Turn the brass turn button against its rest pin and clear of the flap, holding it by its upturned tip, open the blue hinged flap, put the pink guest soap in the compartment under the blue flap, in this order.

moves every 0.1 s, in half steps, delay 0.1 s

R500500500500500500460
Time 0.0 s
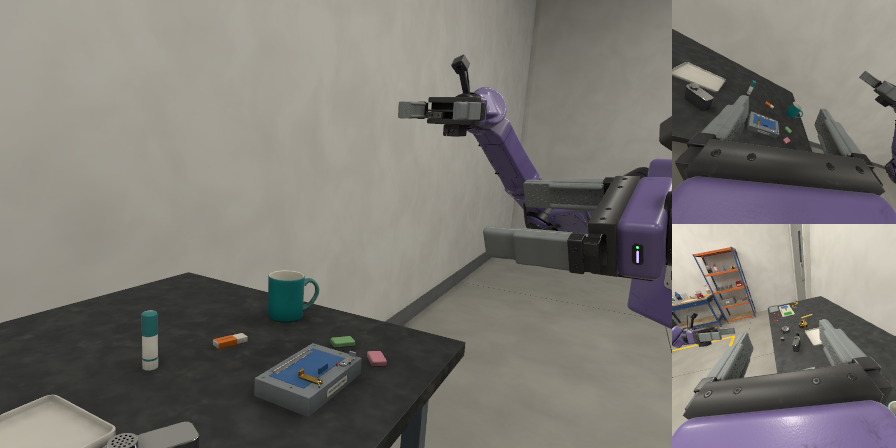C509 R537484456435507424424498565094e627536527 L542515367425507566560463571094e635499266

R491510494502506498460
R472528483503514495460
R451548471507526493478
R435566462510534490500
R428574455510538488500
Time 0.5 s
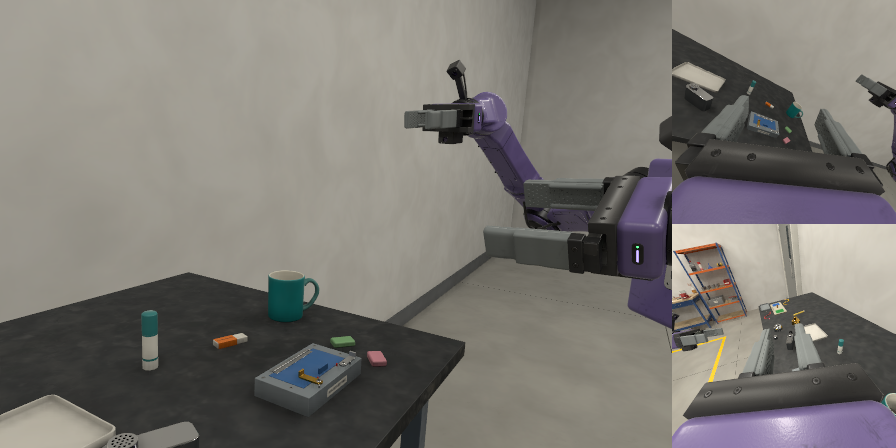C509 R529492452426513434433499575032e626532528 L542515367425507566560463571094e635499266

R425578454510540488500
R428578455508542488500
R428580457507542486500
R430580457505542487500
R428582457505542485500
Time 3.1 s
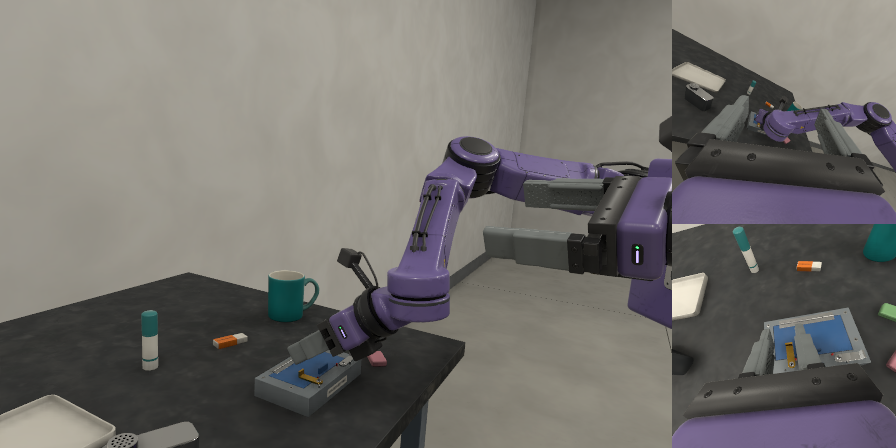C509 R489578421431559542552501586032e559508466 L541515367425507566560463571094e635499266

R490538510
R493532506
R496522503
R498510502500500500500
hold
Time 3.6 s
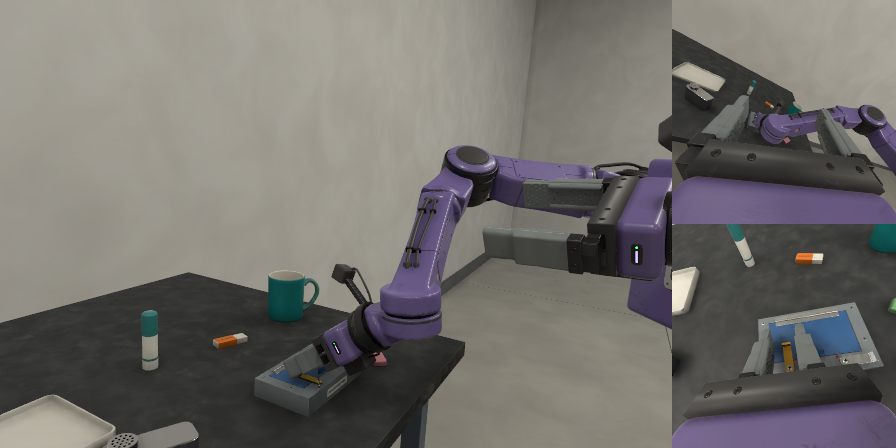C509 R487584423431559542552501585032e559512466 L541515367425507566560463571094e635499266

hold
R500500500500500500477
hold
hold
hold
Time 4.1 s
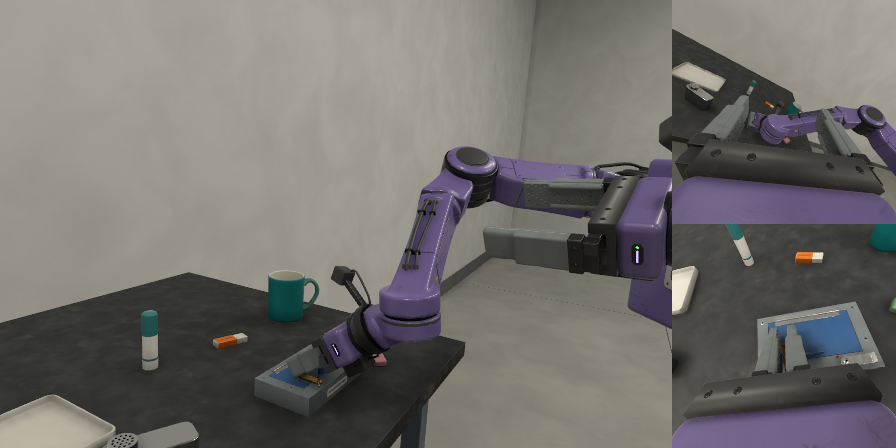C509 R487585423431559542552500585012e559512466 L542515367425507566560463571094e635499266

R502500498500498500500
R499500494500484500500
R496500489500468500500
R495500485500458500500
R497500484500454500500
R496500482500454500500
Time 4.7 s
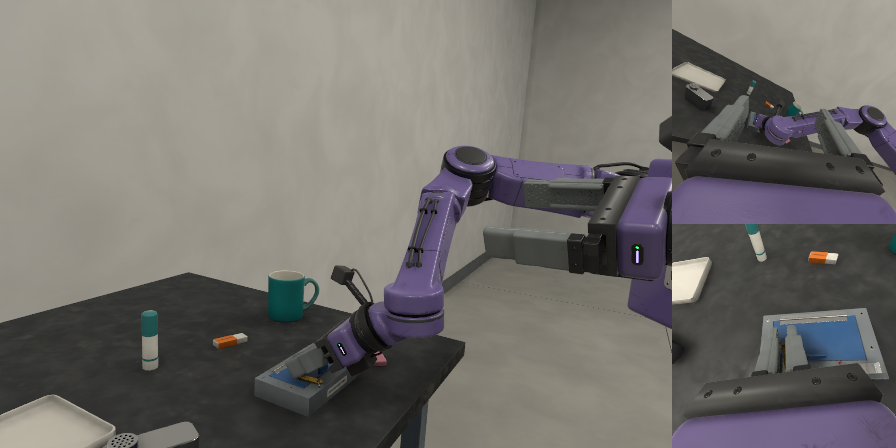C509 R487585422425559531538500592012e559512471 L542515367425507566560463571094e635499266

R498500482500452500500
R498500482500452500500
R501500484500452498500
R503500483500454498500
R503500483500454500500
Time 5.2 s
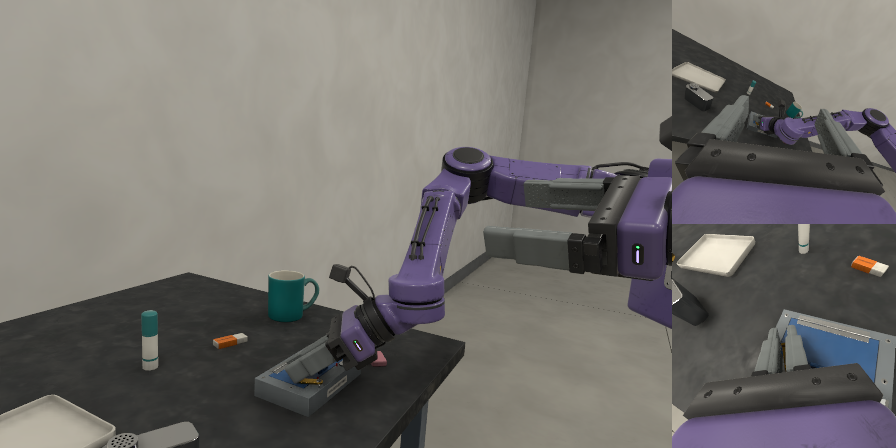C509 R486585418419559501502500600012e563512483 L542515367425507566560463571094e635499266

R505500483500454500500
R505500485500452500500
R507500484500452500500
R507500486500452500500
R509500486500454500500
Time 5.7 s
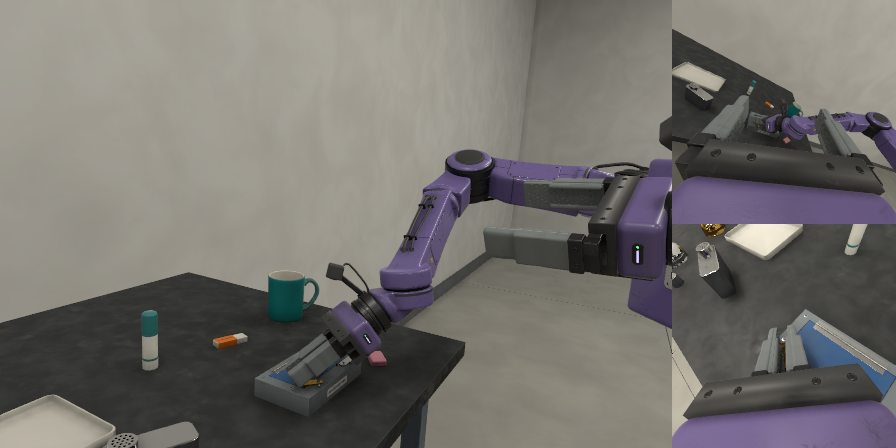C509 R486585414424559472466500594012e567513492 L542515367425507566560463571094e635499266

R510500488500454500500
R512500487500454500500
R512500487502454500500
R512500489502454500500
R512500489500454500500
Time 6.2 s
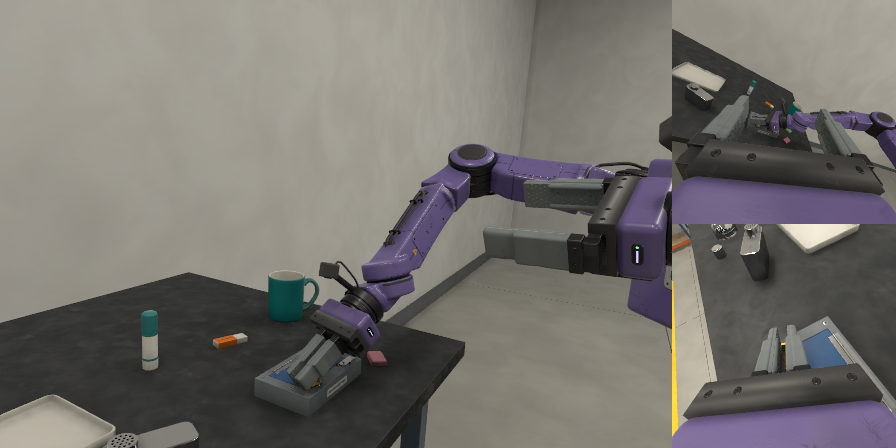C509 R489585410441559444431501573012e569507493 L541515367425507566560463571094e635499266

R513500491500454502500
R513500493500456502500
R510500498502470500500
R506500499502486500500
hold
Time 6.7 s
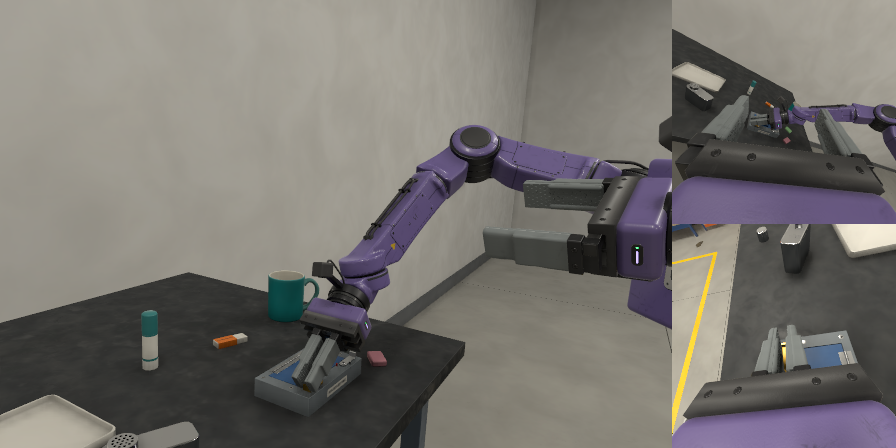C509 R491585408460558429413500549012e567502487 L541515367425507566560463571094e635499266

hold
hold
R504500501500498500530
hold
R500498500500500500500
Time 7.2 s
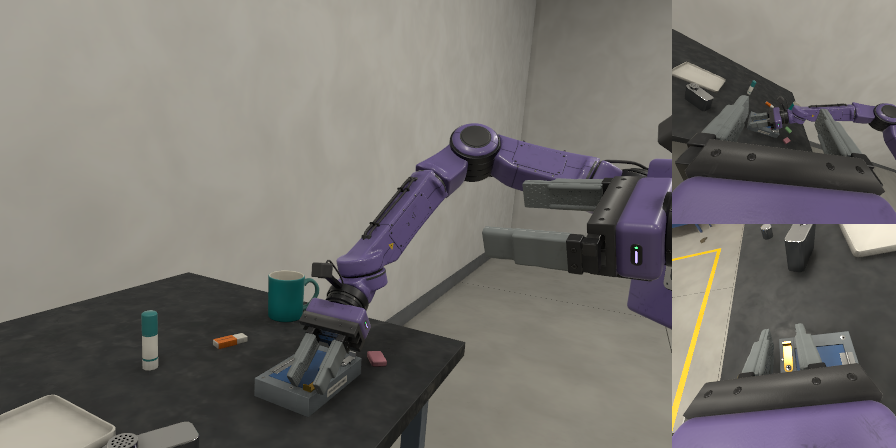C509 R492585408462559429412500547042e567501487 L541515367425507566560463571094e635499266

hold
R498498498500502500500
R498490502500514500500
R499482504500526500500
R502480508500538500500
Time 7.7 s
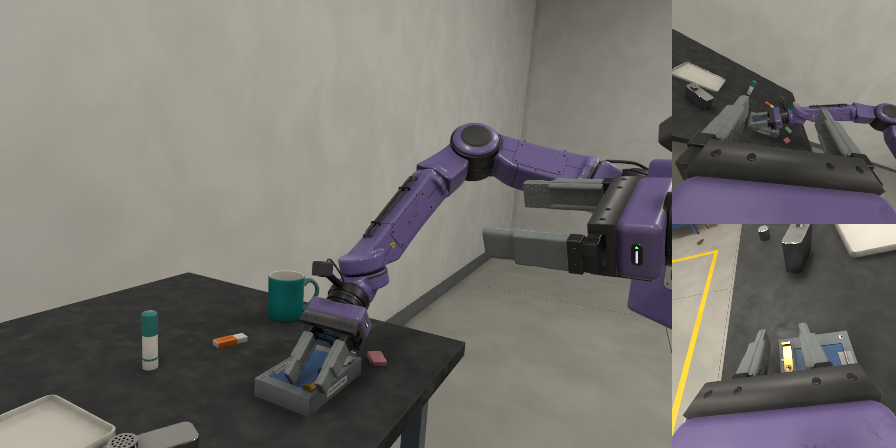C509 R491584409458559431414500552042e567501487 L541515367425507566560463571094e635499266

R502482512500542500500
R503486516500546500500
R502488520500546500500
R502492522500546500500
R502492522500546500500
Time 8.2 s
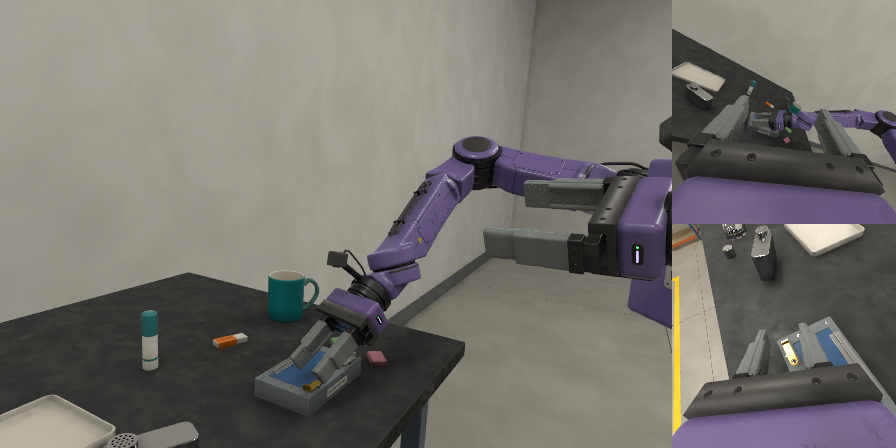C509 R492580412436559451439500579042e572508498 L541515367425507566560463571094e635499266

R504492522500546500500
R504494522500546500500
R505498524500548500500
R505500524500548500500
R507500523500546500500
